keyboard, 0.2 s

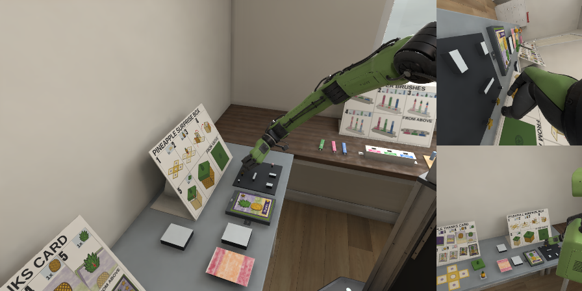R 99 676 897, -68 72 12, -28 -11 -95, 17, tips 15 25 124, 15 70 126, 6 44 74, -10 40 66. Camera 728, -1 53 85, 100 2 0

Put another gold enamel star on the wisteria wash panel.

> d2 f11 i2 e1 j1
